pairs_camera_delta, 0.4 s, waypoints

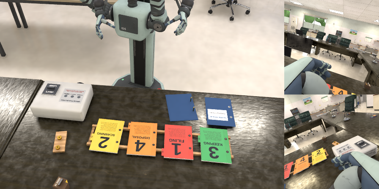R -206 -377 1559, 70 71 -7, -69 64 -34, 81, tips 13 -10 103, 18 89 104, 3 90 105, -11 90 102. L 153 -345 1351, -78 62 -5, -48 -55 69, 78, tips 13 10 103, 16 -89 104, 3 -71 103, -11 -76 103. Base. Camera 1170, 0 -71 -71

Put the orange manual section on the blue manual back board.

R: rotation rx=-0.1 ry=+0.0 rz=+0.0 | L: position x=+0 y=+0 z=+0 rotation rx=-0.1 ry=+0.0 rz=+0.0 grip=-17 index index_x=-3 index_y=+0 index_z=+0 middle middle_x=+1 middle_y=+34 middle_z=-38 ring ring_x=+2 ring_y=+43 ring_z=-44
